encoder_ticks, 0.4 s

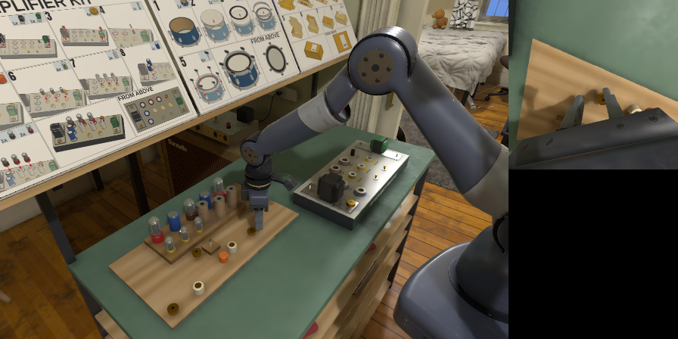R joints -25 56 72 1 51 -31, 541 231 47, 0 1 -100, -83 56 1, 37. Torso joints 542. Base. Camera -27 611 647, 71 -46 -54, -56 -83 -2
1759,2690,2867,2056,2632,1692,37,542,0,0,2048

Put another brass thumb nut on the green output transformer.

1730,2705,2828,2048,2666,1591,37,542,0,0,2048
